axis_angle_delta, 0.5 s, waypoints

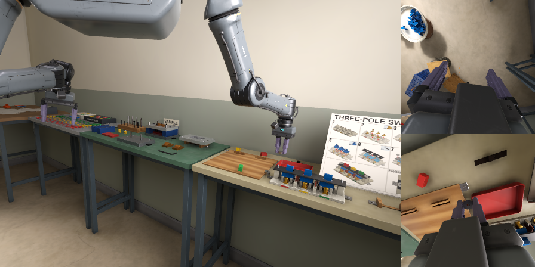R 391 -642 62, 1 0 -100, -66 -75 0, 23. L 314 357 177, 10 20 -97, 38 -91 -15, 94. Base. Camera -573 -210 334, 98 -4 -21, -3 -100 5

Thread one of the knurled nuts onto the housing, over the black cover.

right position: -11.4 -3.1 1.7; rotation: -0.01 0.01 1.00 37.1; gripper: 0.0
left position: 0.0 0.0 0.0
